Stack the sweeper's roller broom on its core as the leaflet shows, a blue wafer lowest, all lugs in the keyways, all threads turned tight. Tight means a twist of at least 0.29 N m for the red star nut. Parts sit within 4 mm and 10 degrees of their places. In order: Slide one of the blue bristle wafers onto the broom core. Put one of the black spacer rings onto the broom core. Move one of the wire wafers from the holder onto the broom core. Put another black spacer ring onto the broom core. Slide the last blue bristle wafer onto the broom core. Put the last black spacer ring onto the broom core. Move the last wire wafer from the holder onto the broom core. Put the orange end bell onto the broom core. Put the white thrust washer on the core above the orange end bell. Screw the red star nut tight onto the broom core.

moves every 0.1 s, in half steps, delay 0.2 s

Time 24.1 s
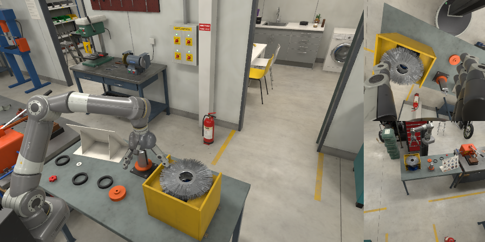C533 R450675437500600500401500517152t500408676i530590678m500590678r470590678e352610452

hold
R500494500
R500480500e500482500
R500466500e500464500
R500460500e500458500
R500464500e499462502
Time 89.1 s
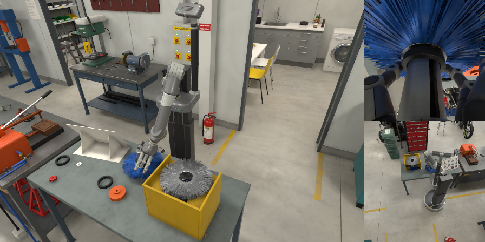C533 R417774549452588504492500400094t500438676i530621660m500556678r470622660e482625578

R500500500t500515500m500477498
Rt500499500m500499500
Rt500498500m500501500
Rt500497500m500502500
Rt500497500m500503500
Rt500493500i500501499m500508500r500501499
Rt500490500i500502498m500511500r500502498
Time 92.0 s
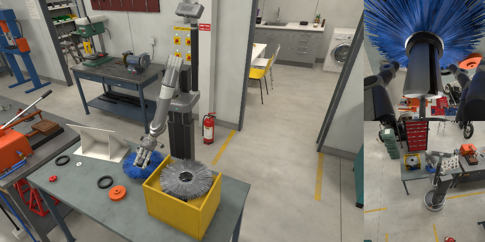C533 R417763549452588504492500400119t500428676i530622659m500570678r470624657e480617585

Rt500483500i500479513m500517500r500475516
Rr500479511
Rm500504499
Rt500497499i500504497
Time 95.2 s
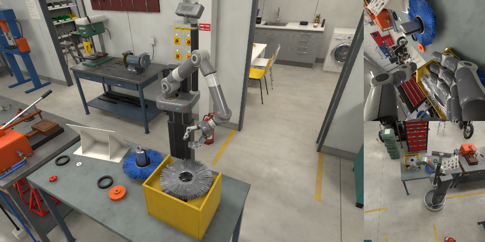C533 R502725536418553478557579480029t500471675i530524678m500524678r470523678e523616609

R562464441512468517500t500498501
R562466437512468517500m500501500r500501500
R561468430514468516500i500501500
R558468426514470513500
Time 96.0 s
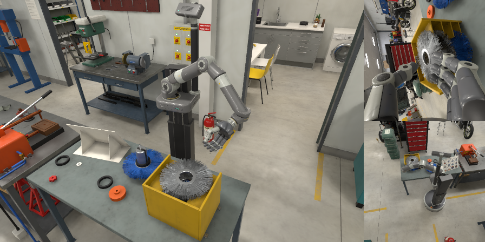C533 R529710507424542451537591521030t500472676i530526678m500526678r470526678e532627607

R505496489
R501498498500498500500
hold
hold
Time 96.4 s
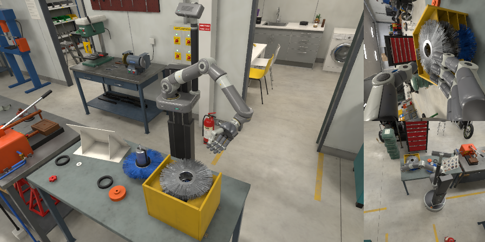C533 R531710504425542449535591523030t500472676i530526678m500526678r470526678e532628607

R498510499497500501500
R496524500496500505500
R496548498496500509500
R496568498492500512500
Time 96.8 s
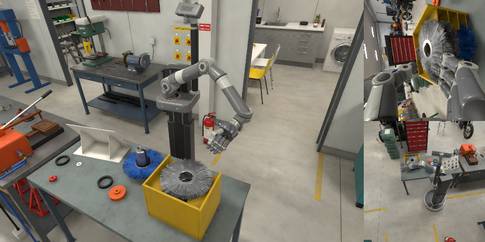C533 R530713504424539448533592521031t500472676i530526678m500526678r470526678e533630606

R493584496490498515500
R487590494489498517500
R481578489490498515500
R475558483492498512500
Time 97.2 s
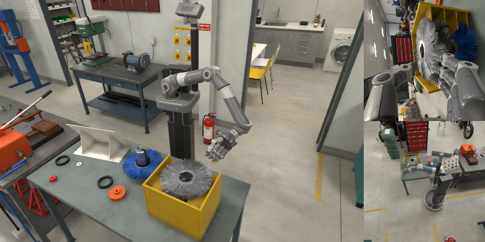C533 R528732503420526445521597515031t500472676i530526678m500526678r470526678e541647603

R466534479495500506500
R464518478
R468506480
R474502485
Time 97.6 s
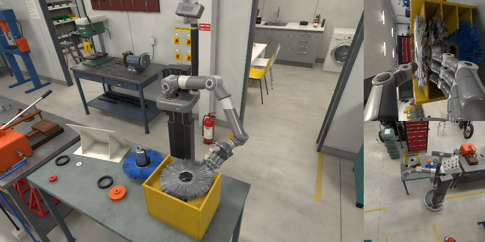C533 R522738498419521445517598511031t500472676i530526678m500526678r470526678e542657599

R483500489
R492500494
R496498498
hold
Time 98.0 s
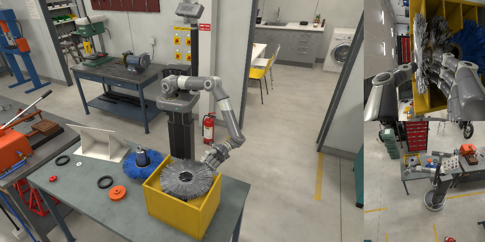C533 R518739496420521444518598512030t500472676i530526678m500526678r470526678e540656598

R498500499
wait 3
Rt500505500i500494500m500495500r500495500
hold
Ri500494500m500495500r500495500
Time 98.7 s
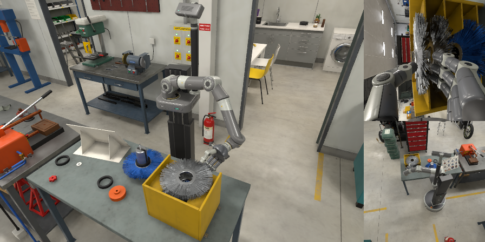C533 R518739495420521444518598512029t500472676i530525678m500525678r470525678e540656597

Rt500505500i500494500m500495500r500495500
Rt500505500i500499499m500495500r500495500
Rt500501500i500498499m500499500r500499500
Rt500509497i500494498m500496498r500495498
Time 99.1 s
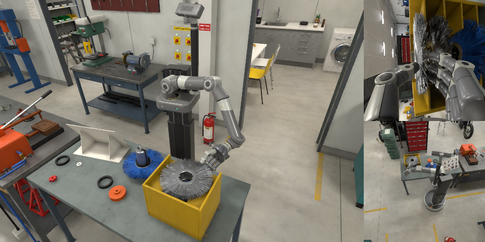C533 R518739495420521444518598512019t500477676i530520679m500520679r470520679e540656597

Rt500518492i500488496m500491496r500490496
Rt500525488i500485494m500486494r500486494
Rm500487495r500487495
R501498503499500502500i500485495m500487495r500486495
R501498503497500505500
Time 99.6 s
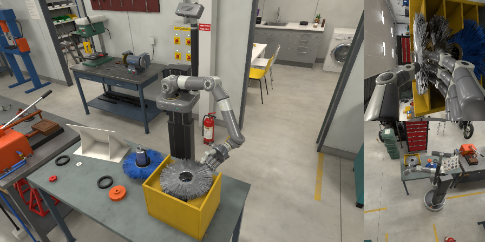C533 R518739495420521444518598512016t500479675i530519678m500519677r470519678e540656597

R503494504493500510500
R505492504488500516500
R504490506485500522500
R503486508482500527500
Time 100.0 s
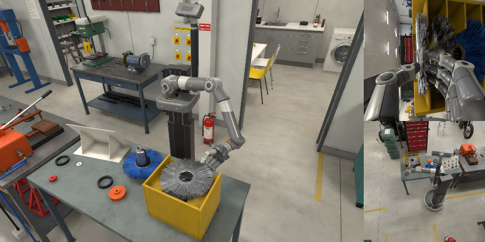C533 R518738496418512444510599507016t500479675i530518678m500518677r470519678e543661599

R505480512479500530500
R506476514478500532500
R506472514478500532500
R506468514478498532500t500526488i500489497m500490498r500487496
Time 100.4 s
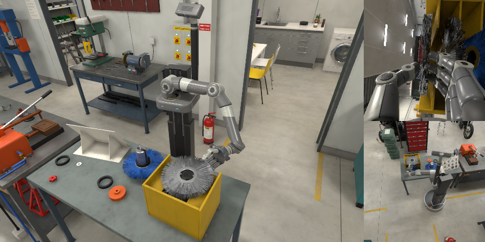C533 R519734498418488444490599493016t500477676i530517677m500517676r470518677e548674603

R504466520480500528500
R502462528481502524500
R490464539486502520500
R472472549491504514500
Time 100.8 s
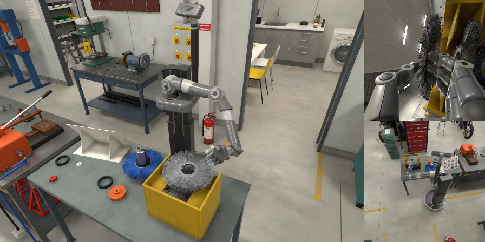C533 R521727502422467446473594481018t500476677i530516677m500517677r470518677e551682609

R451478554494508508500
R432488558496510505500i500490497r500489497e505472509
R419494561496510505500e501474503
R417496562496510505500e502480505
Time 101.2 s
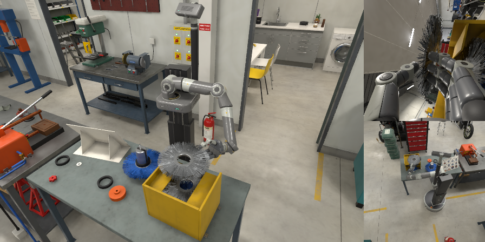C533 R509723516421463450468593481018t500476677i530516677m500517677r470518677e554674614

R416496563494510504500e501486503
R417498564494510504500e498488499
R417500564496510505500e495488496
R417498564496510505500t500529486i500491498m500491498
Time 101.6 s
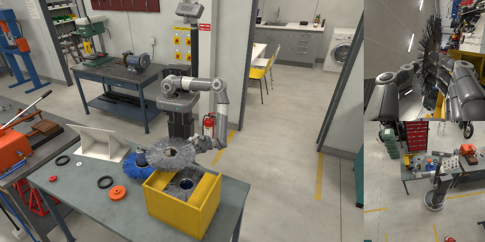C533 R493723528419463455467593482018t500476677i530516677m500517677r470518677e553667615

R417500566496510505500
R419504565496510505500
R419508565496508505500
R419512565496508505500
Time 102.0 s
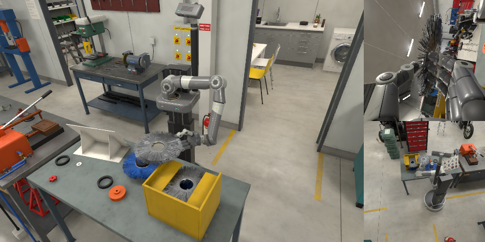C533 R474723542416463460467593485018t500476677i530517677m500517677r470518677e552662613

R419514565496510505500
R422518564497508505500e485530466
R429520559497508505500e485534466
R440522551
